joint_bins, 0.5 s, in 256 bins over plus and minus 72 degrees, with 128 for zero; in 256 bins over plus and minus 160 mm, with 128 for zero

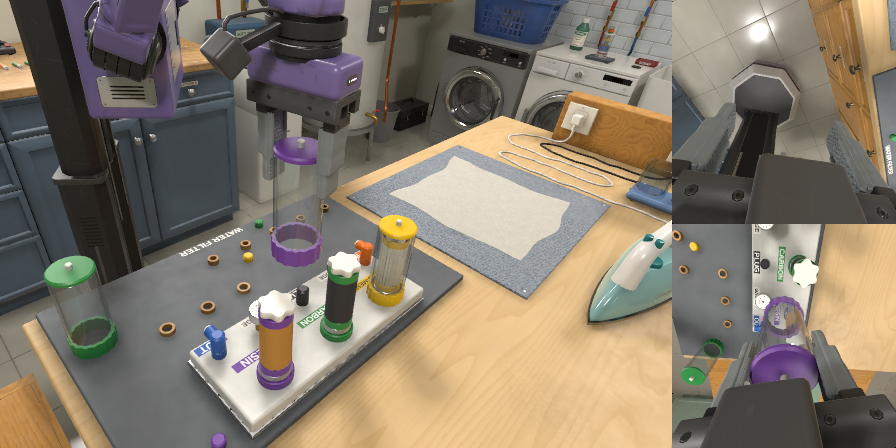R joints 158 32 -60 59 36 -101 -83, 312 -723 298, 0 1 -100, 75 -66 -1, 55. L joints 126 5 77 87 95 101 -136, 417 -74 247, 0 0 -100, 0 -100 0, 94. Torso joints 751. Base. Camera 244 -1115 509, 23 79 -56, 97 -22 8

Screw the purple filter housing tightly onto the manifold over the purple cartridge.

128 141 131 113 124 123 102 132 128 128 128 128 128 128 128 255 128 128 128 128
